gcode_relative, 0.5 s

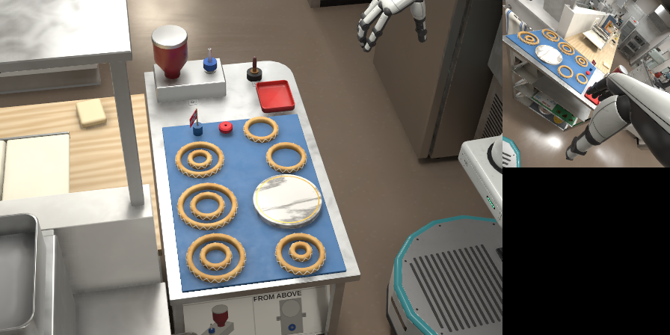R 389 -244 1177, 0 0 -100, 100 0 0, 136, tips 21 -15 175, 30 148 177, 6 149 178, -18 150 173, -40 147 146. Base. Camera 1190 1294 2384, -18 -68 -71, -97 24 1

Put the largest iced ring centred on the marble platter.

G91 G1 X-1.9 Y-0.9 Z0.2
M100 (base) 24.6 5.5 0.0
